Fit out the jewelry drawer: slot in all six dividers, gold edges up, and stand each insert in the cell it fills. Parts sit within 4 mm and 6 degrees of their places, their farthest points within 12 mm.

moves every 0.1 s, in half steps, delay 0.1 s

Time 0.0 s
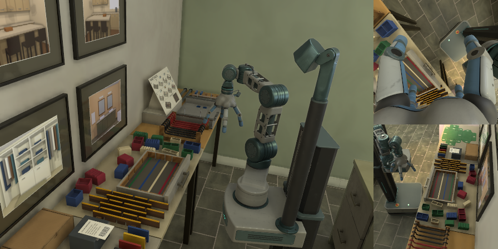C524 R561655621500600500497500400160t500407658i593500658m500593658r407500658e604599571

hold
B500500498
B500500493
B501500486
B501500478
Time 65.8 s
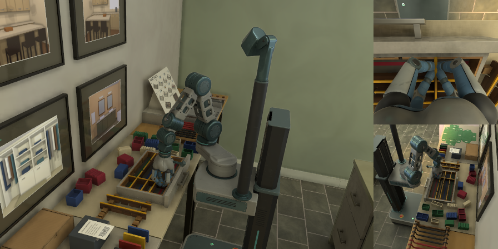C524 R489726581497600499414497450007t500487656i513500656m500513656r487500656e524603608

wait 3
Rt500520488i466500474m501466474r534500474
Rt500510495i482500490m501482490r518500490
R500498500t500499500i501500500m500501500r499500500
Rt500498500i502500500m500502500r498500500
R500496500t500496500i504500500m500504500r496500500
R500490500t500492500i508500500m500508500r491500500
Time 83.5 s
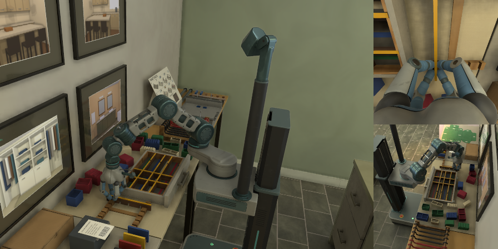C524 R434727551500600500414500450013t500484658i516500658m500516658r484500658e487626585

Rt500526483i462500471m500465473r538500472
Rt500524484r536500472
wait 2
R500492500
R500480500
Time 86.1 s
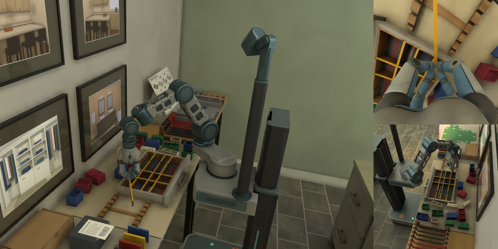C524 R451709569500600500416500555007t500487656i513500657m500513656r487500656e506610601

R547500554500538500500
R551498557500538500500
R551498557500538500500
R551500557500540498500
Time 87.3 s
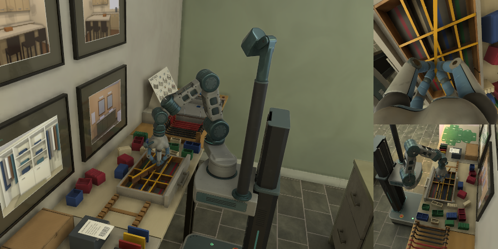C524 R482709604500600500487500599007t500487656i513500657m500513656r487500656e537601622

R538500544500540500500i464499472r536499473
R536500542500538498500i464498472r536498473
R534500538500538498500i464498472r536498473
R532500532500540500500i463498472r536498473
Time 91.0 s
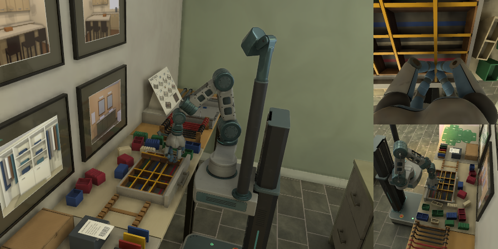C524 R500717624494600503587504549007t500487656i513500657m500513656r487500656e555600626

R500504506i463497472m501466473r535497473
R500504508500500498500i463497472m501466473r535497473
R500506506498502496500i463497471m501466473r535497473
R500506500498504494500i463497471m501466473r536497473
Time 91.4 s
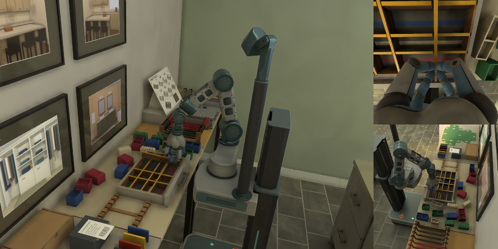C524 R501717625495600502587503550007t500487656i513500657m500513656r487500656e555601625

R502504498500502494500i463497471m501466473r536497473
R502504496500498496500i463497471m501466473r535497473
R502504496500494498500i463497471m501466473r535497473
R500504496500494498500i463497471m501466473r535497473
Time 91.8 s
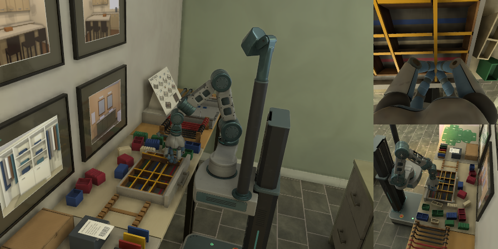C524 R501718625499600501587501549007t500487656i513500657m500513656r487500656e552601626

R500504498i463497472m501466473r536497473
R500506500500500498500i463497471m501466473r535497473
R500506500i463497471m501466473r536497473
Ri463497471m501466473r535497473
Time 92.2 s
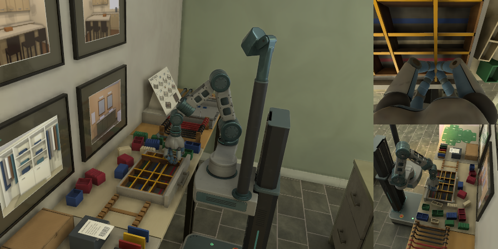C524 R501719625499600502586500550007t500487656i513500657m500513656r487500656e551602626

R500500500i463497471m501466473r535497473
Ri463497471m501466473r535497473
Ri463497471m501466473r535497473
Ri463497471m501466473r535497473
R500502500i463497471m501466473r535497473
R500506500i463497471m501466473r535497473
R500514500i463497471m501466473r535497473
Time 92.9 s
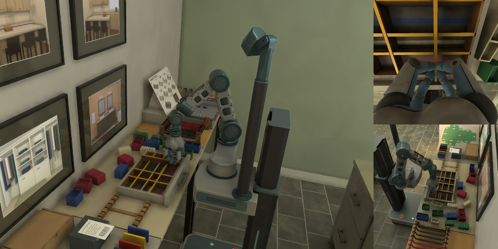C524 R500720625500600502586500550007t500487656i513500657m500513656r487500656e550602626

R500520500i463497471m501466473r535497473
R500524500i463497471m501466473r535497473
R500524500i463497471m501466473r535497473
R500518500i463497471m501466473r535497473
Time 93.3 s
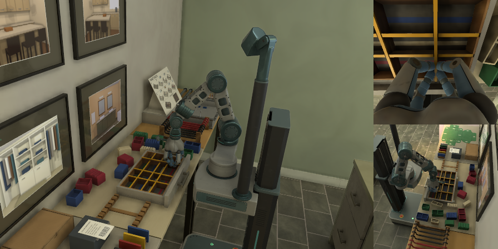C524 R500724625500600502586499550007t500487656i513500657m500513656r487500656e547603626

R500510500i463497471m501466473r535497473
Ri463497471m501466473r535497473
Ri463497471m501466473r535497473
Ri463497471m501466473r535497473
Ri463497471m501466473r535497473
Ri463497471m501466473r535497473
Rt500512493i479498487m500481488r519498488
Rt500501500i501500500m500499500r501500500
R500498500t500498500i502500500m500502500r498500500
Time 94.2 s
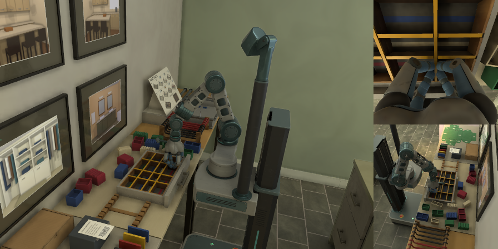C524 R500726625500600502586500550008t500487656i513500657m500514656r487500656e545604626

R500496500t500496500i504500500m500504500r496500500
R500494500t500492500i509500500m500508500r491500500
R500490500t500490500i510500500m500510500r489500500
R500476500t500492501i509500500m500509501
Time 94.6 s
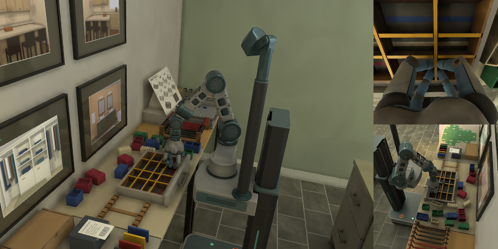C524 R500725625500600501586500550020t500480657i520500657m500519656r481500657e546604626

R500454500t500497501i503500500m500504501r496500500
R500448500m500500501r500500501
R500460500
R500480500m500499500
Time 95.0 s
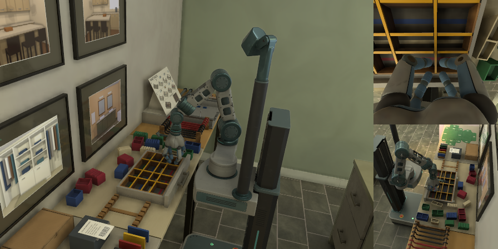C524 R501716625499600501586500550031t500475658i525500657m500525657r475500657e552601626

R500492500
hold
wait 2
Rt500497501i505500502m500504501r495500502
Rt500480506i526500506m500520506r473500506
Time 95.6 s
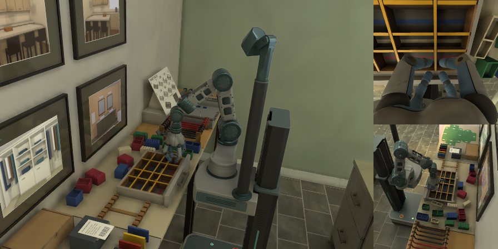C524 R501715625500600502586500550030t500475658i525500657m500524657r476500658e554601626

Rt500458506i556500504m500545506r444500503
Rt500442500i579500490m500556501r421500489
Rt500454495i568500482m500552495r433500482
Rt500471493r451500477
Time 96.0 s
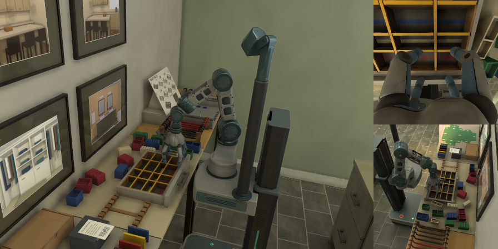C524 R501715625500600502586500550106t500436664i573500663m500561664r427500663e554601626

Ri519500489
Ri513500490r485500489
Ri511500492
R498496502498502500500t500512500i508500493m500489499
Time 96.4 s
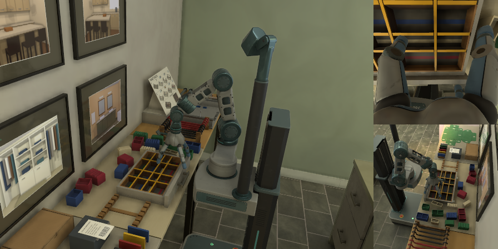C524 R501715625500600502586500550160t500407657i616500645m500593658r379500641e554601626

R496486508
R491474526500502500500t500511500m500490499
R483462551t500511499m500490499
R474466575500504500500t500511500m500488500
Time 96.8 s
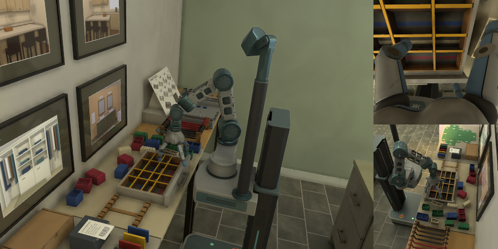C524 R500712627499600501587500550144t500419658i624500638m500583658r376500638e556600627

R467482594500508500500t500511500m500488500
R463496604500510500500t500512500m500488500
R460500606500512500500t500512500m500488500
R462500606500514500500t500512500m500488500
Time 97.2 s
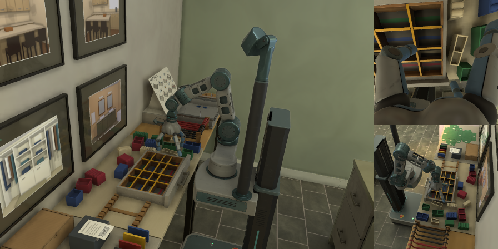C524 R493707646499600500589500546118t500433658i624500638m500570657r376500638e552602631

R462502608502516500500t500505500m500489500e454530544
R462502608502518500500t500504500m500495500
R464500608502518500500t500501500m500499500
R460500606502516500500t500507499i499500501m500493499r501500501
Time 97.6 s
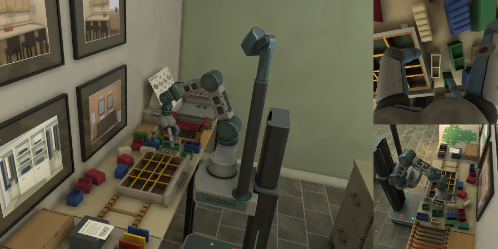C524 R485707668500600500594500535096t500443658i624500638m500557658r376500638e542607641

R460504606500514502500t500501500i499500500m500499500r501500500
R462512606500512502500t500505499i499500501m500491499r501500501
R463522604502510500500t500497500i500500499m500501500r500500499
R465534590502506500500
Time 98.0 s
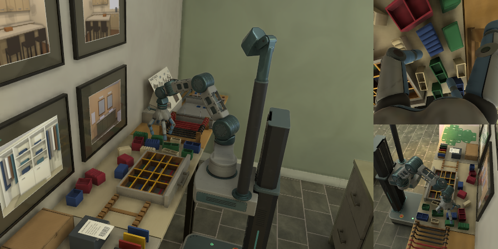C524 R477708691500600499597500525088t500447657i623500639m500554657r377500639e531615653

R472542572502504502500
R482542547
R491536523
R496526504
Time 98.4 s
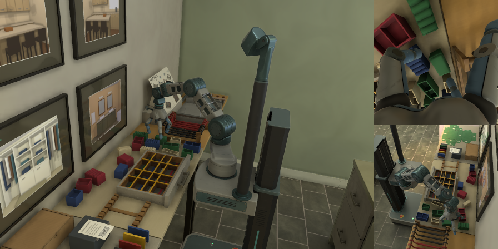C524 R471716706500600499598500522091t500445657i624500638m500555657r376500638e522625663

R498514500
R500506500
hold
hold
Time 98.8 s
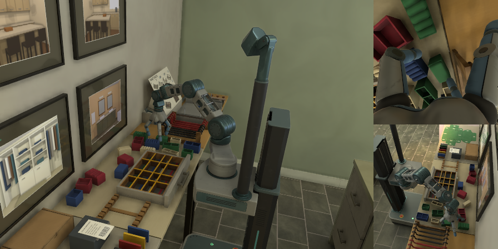C524 R471720707500600500598500522092t500444657i624500638m500555657r376500638e521626663

hold
R500490498500498500500t500512500m500488500e506500498
R500482498500496500500e506500498
R500482498500488500500t500512500m500488500
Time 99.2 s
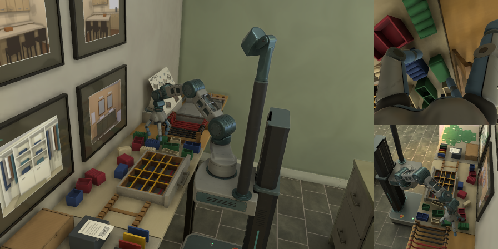C524 R471719707500600500597500523081t500450657i624500638m500550657r376500638e521626663

R498490496500478500500t500502500m500496500
R496496492500468500500t500509498i498500502m500487497r503500502
R495500490500464500500t500503499i499500500m500496499r501500500
R495500486500462500500t500510498i498500502m500485496r503500503
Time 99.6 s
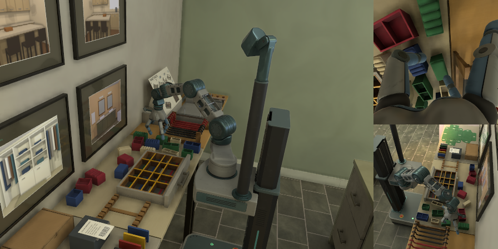C524 R470717706500600500592500540060t500460656i623500639m500539656r377500639e522626662

R493500482500460500500t500501500i501500499m500498500r499500499
R493500480500460500500t500507499i496500503m500489498r502500502
R491500478500462500500t500495502i501500499m500508503r498500498
R491500476500462500500
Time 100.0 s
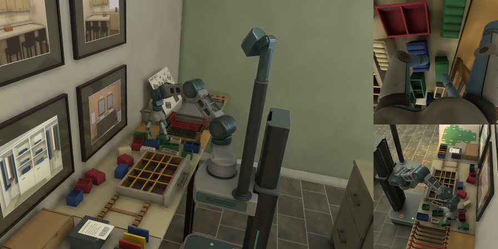C524 R469717702500600500577500564046t500466655i621500640m500530655r378500640e521625661

R491500472500460500500
R489498473500460500500
R489500475500462500500e499502490
R491500476500462500500e500504492
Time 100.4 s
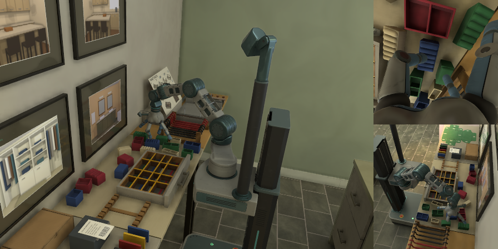C524 R467717697500600500555500584061t500460657i624500638m500539658r376500638e521624658

R493500478500462500500
R493500482500462500500
R493500484500462500500
R495500488500462500500
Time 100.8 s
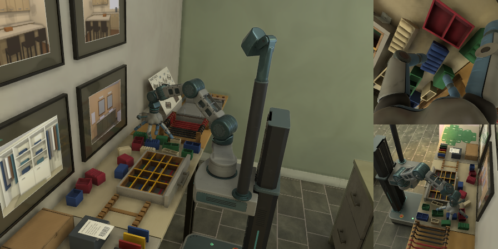C524 R465717693500600500530500595061t500460657i624500638m500540658r376500638e521624656

R495500490500466500500
R498506494500474498500
R498512498500482500500
R500512500500490500500
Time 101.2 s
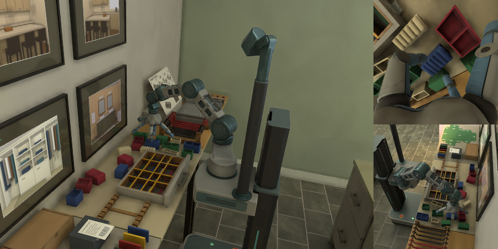C524 R464718691500600500507500600061t500460657i624500638m500540658r376500638e520624655

R502510500
hold
hold
hold
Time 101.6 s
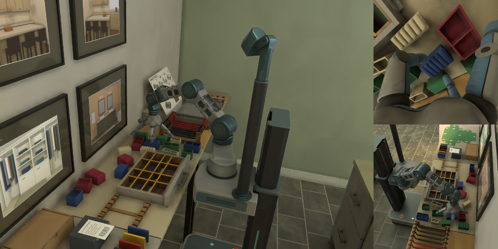C524 R464719691500600500505500600061t500460657i624500638m500540658r376500638e520624656

R498504500
R498510500
R500520500
R502526500
R500524500
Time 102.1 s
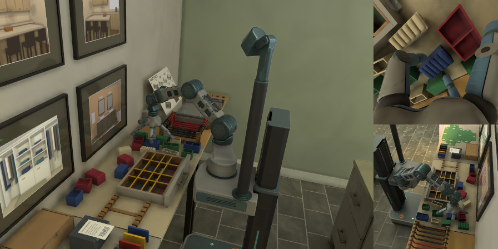C524 R464721691500600500505500600061t500460657i624500638m500540658r376500638e519625656

R500514500
R500506500
hold
hold
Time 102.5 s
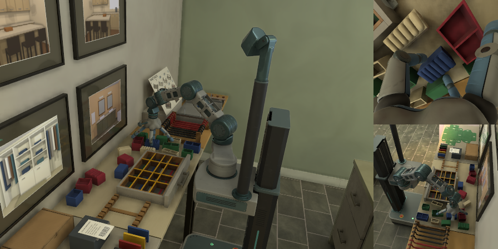C524 R464725691500600500505500600061t500460657i624500638m500540658r376500638e518627657

hold
Rt500505500m500495500
hold
Rt500505500m500495500
Rt500505500m500495500
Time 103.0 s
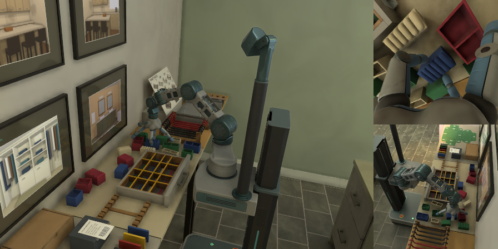C524 R464725691500600500505500600055t500463658i624500638m500537658r376500638e518627657

Rt500505500m500495500
Rt500505500m500495500
Rt500502499m500497499r501500501
Ri496500503m500496498r504500504
Ri494500505r506500505
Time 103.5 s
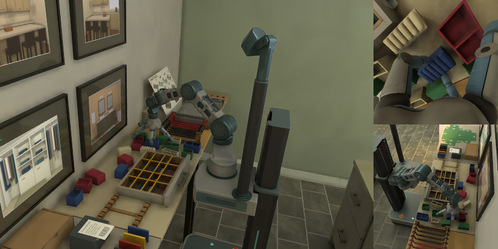C524 R464725691500600500505500600047t500468658i624500638m500533658r376500638e518627657

Ri494500505r506500505
hold
Ri496500503r504500503
hold
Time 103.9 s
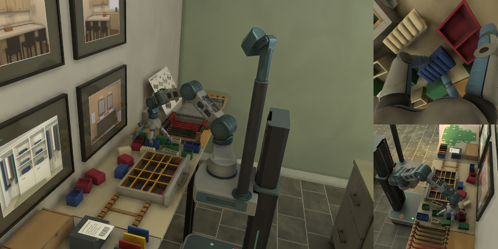C524 R464725691500600500505500600047t500467657i618500643m500533657r383500644e518627657

R500498500
R500492498
R500480494500498500500
R499456482500494500500
R498434466500488500500e521470475
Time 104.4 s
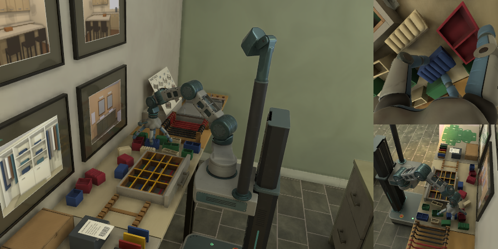C524 R464723691500600500504500600047t500467657i616500645m500533657r385500645e519626656

R497422440500480500500e524462463
R498426418500474500500e528458452
R497450398500468498500e523462447
R496474390500464498500
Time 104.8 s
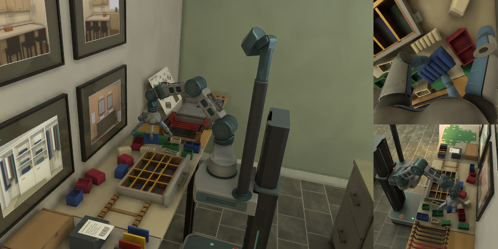C524 R464709679499600500491499600047t500467657i615500645m500533657r385500645e524618648

R494490386498462498500
R494498386498460500500
R496500386498460500500
R496500386500460500500
